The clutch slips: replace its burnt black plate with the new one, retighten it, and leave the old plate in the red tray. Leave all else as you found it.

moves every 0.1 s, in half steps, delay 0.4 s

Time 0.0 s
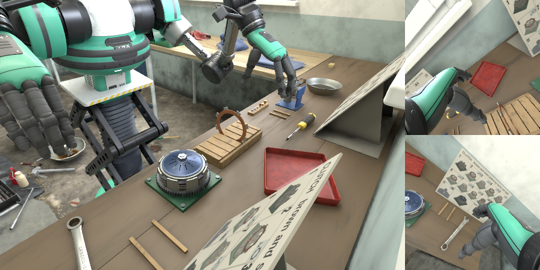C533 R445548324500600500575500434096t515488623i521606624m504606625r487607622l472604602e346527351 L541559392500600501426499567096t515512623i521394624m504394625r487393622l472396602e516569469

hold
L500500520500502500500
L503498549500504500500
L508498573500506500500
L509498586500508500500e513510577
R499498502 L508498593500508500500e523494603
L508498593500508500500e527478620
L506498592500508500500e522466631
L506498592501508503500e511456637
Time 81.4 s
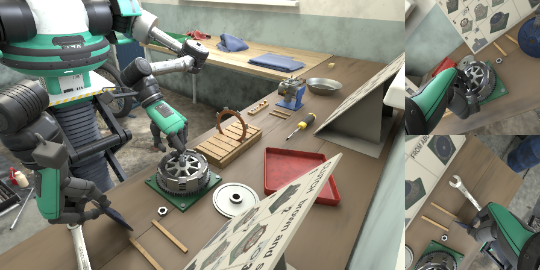C533 R456589322550574545451567444000t516541623i517554624m507545563r490543556l478542551e357542313 L480597370501600499417502556012t518471607i517433608m506456574r490460566l478461560e490557449

hold
hold
Li500501500
hold
L505522474
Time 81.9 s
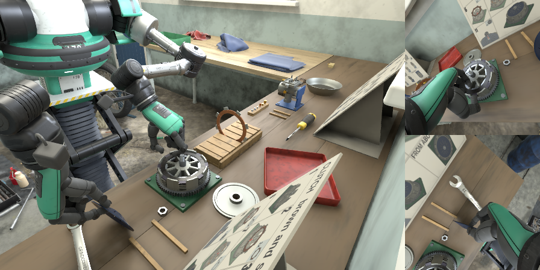C533 R456589322550574545451567444000t516541623i517554624m507545563r490543556l478542551e357542313 L479597370500600499408500540011t518471607i518434608m506456574r490460566l478461560e488558444

L507528475
L505530474
L505528474
L505526474
L505524474
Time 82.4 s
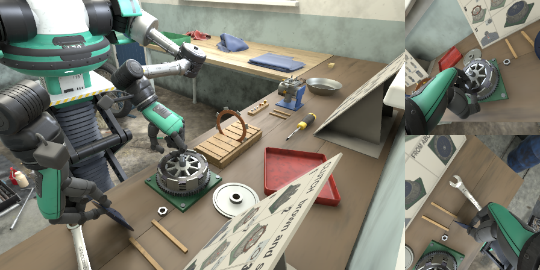C533 R456589322550574545451567444000t516541623i517554624m507545563r490543556l478542551e357542313 L479598370500600500409500540011t518471607i518435608m506456574r490460566l478461560e488558445

L505524474
L505526474
R510506498 L505518474
hold
hold
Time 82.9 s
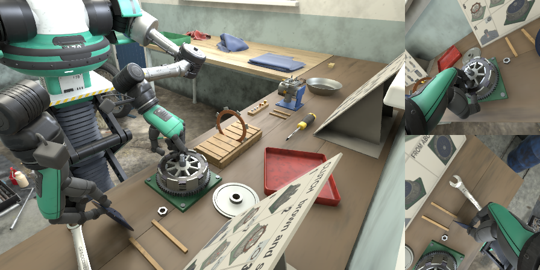C533 R456589322550574545451567444000t516541623i517554624m507545563r490543556l478542551e357542313 L480599370500600499408500540010t518471607i518435608m506456574r490460566l478461560e487559445

hold
hold
hold
L503518473501498503500i499499501
L501518472500504500500
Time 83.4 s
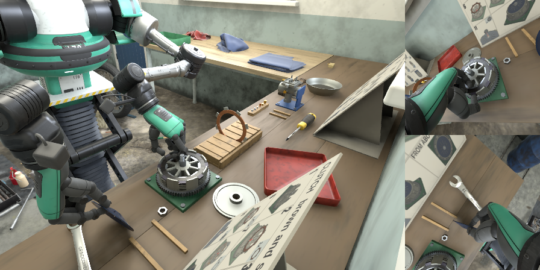C533 R456589322550574545451567444000t516541623i517554624m507545563r490543556l478542551e357542313 L480599370500600500408500540010t518471607i518436607m506456574r490460566l478461560e487559445

L499518471497512497500
L499518471496516494500
L498516473494516493500
L497516471495512496500i500500499
L496518470499508497500
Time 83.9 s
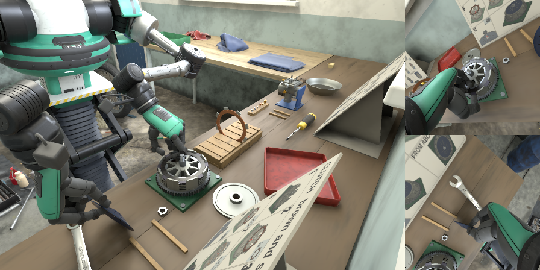C533 R456589322550574545451567444000t516541623i517554624m507545563r490543556l478542551e357542313 L479599370503600498411503545011t518471607i517435608m506456574r490460566l478461560e488559446

hold
L497520471499500502500
L497520471i500501500
L497514471
hold
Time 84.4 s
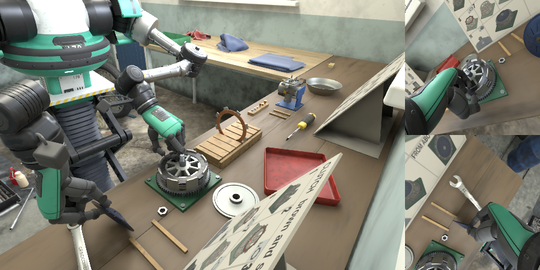C533 R456589322550574545451567444000t516541623i517554624m507545563r490543556l478542551e357542313 L480600370509600495416510554011t518471607i517435608m506456574r490460566l478461560e489559449

hold
hold
hold
hold
L497514471501498503500
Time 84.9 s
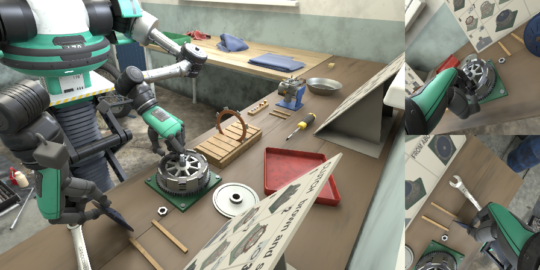C533 R456589322550574545451567444000t516541623i517554624m507545563r490543556l478542551e357542313 L480600370509599494416510553010t518471607i518436608m506456574r490460566l478461560e489560450

L497516471i500499501
L499518471501496503500
L499520471501496503500i500499500
hold
hold
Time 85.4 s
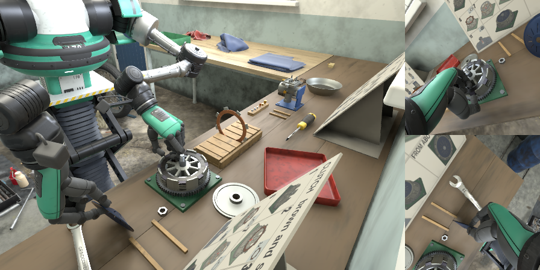C533 R456589322550574545451567444000t516541623i517554624m507545563r490543556l478542551e357542313 L479600370509599494416510553010t518471607i518436608m506456574r490460566l478461560e489560449

hold
Lt500495500i501505500
hold
hold
Lt500501499i500501499l500500499
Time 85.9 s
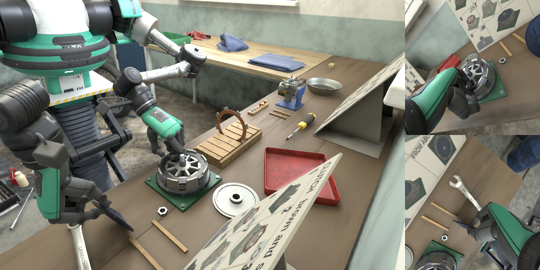C533 R456589322550574545451567444000t516541623i517554624m507545563r490543556l478542551e357542313 L479600370509599494415511551010t518471607i518435608m506456574r490460566l478461560e488560449

Lt500498498i500503498m500500499r500500499l501500498
Lt501496497i501505497m500500497r500500497l501500497
L499516471i501505498
Lt500495499i501506498m500500497r500500497l501500497
Lm500500497r500500497
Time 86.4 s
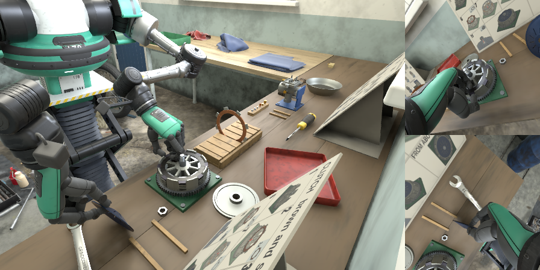C533 R456589322550574545451567444000t516541623i517554624m507545563r490543556l478542551e357542313 L479600370509599494415511551007t518469606i518438608m506456574r490460566l478461559e488560449

L498518473m500500497l501500498
L498518473m500500497r500500497l500500498
hold
Li501506497m500500497r500499497l500500498
hold
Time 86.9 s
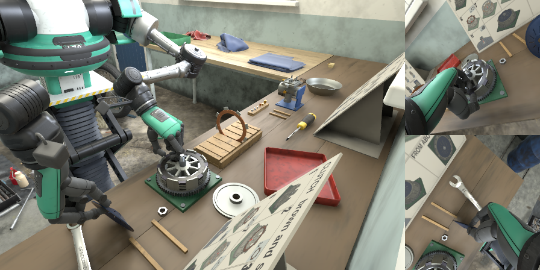C533 R456589322550574545451567444000t516541623i517554624m507545563r490543556l478542551e357542313 L480600370509599494415511551006t517468606i518438608m507456569r490460561l479461555e488560449

Lm500500497r500499498l500499498
hold
hold
L499514471t501494498i501508496m500499499r499499499l500499499
L498512473
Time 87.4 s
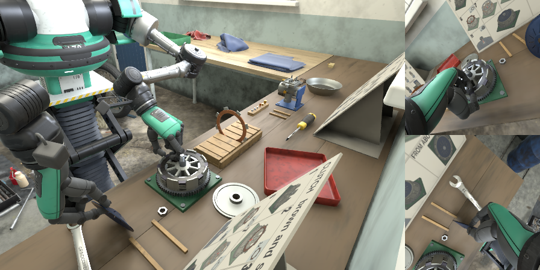C533 R456589322550574545451567444000t516541623i517554624m507545563r490543556l478542551e357542313 L479600370509599494415511551006t517468606i518438608m507456565r490459558l479461553e488560449

L498510473t501493497i502509495m500499499l500499499
L499506471t501494498i501508496r500498499
L499504471i502509495
L500502474t502493498l500499500
L501500472
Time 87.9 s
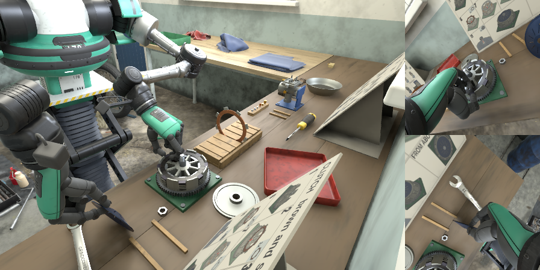C533 R456589322550574545451567444000t516541623i517554624m507545563r490543556l478542551e357542313 L479600370509599494415510551006t517468606i518438608m507455563r490458556l478459551e488560449

R509506499t502508497 L501496472
L499494471500496504500
L499494471
R509506499 L499502471
L501508472t501496498i501511493
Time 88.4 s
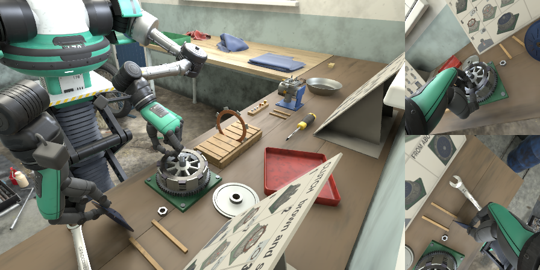C533 R456589322550574545451567444000t516541623i517554624m507545563r490543556l478542551e357542313 L479597370509599495415510552005t517467606i518438609m507455563r490457556l478458551e489559448

L501514472t501497499i501509495
Lt500497499i501507495
L500514470t501496499i501506496
L500498470
L501480468
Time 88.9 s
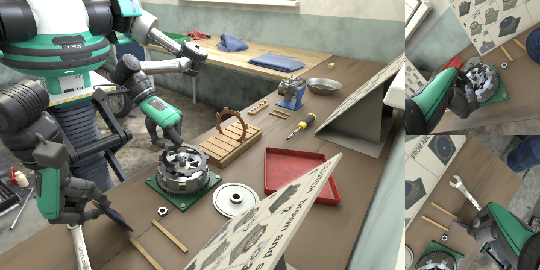C533 R456589322550574545451567444000t516542623i517554624m507545563r490543556l478542551e357542313 L479593370508599495415510551005t518467606i518439608m507455563r490457556l478458551e489558447

L503464467
L509456465e532468577
L519450465501496507500t500495498
L534450462501490507500i501507496
L563470460501478507500t501494498
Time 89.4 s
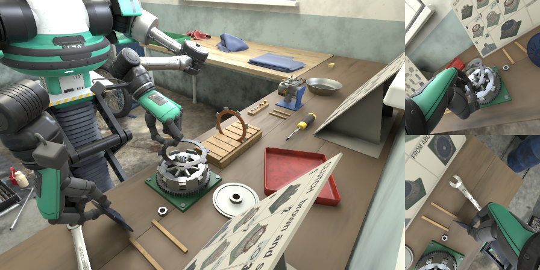C533 R456589322550574545451567444000t516542623i517554624m507545563r490543556l478542551e357542313 L479588370509599495415510551005t518468606i518440608m507455563r490457556l478458551e489557447

L592496457501466509500
L612516457502458510500
L623526457502452510500t501493497i502508495e522492566
L627530459501450509500e521492557
L628536459503450508500e519494547
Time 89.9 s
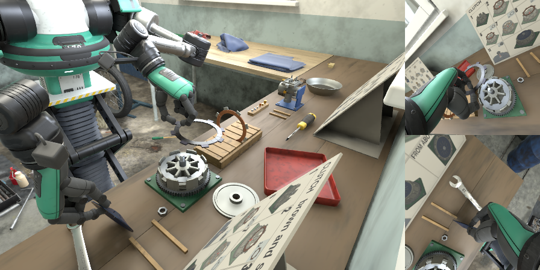C533 R456589322550574545451567444000t516542623i517554624m507545563r490543556l478542551e357542313 L491574369509600496409510541005t518468606i518440608m507455563r490457556l478458551e492549444

L631542463505448509500
L632548465505446509500
L627560467504446511500
L620576473508444512500
L603598483511448511500
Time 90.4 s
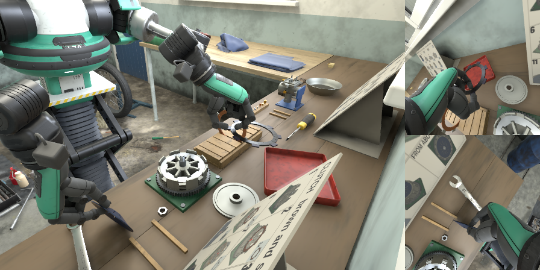C533 R456589322550574545451567444000t516542623i517554624m507545563r490543556l478542551e357542313 L522576365507600500400507502005t518468606i519440608m507455563r490457556l478458551e491545436

L594624534511448509500
L554562456501480509500
L538644527516466513500
L550702606528448512500
L547588451503500499500
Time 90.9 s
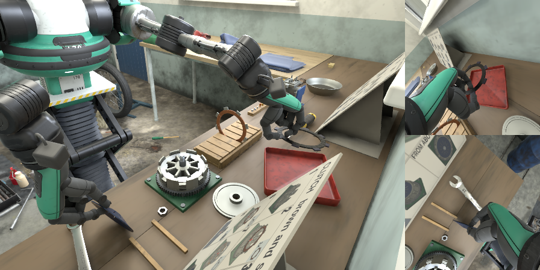C533 R456589321550574545451567444000t516542623i517554624m507545563r490543556l478542551e357542313 L552581365507600500407506464005t518468606i519440608m507455563r490457556l478458551e477534414

L534566447500502500500
L523504397493512501500t500494498i500504499
L548564494507488505500
R507504499 L509496402502508501500t499501503i499500505m500501512r500503510l501503509e492464492
L526568474508486508500t499500503i500501504e516502513
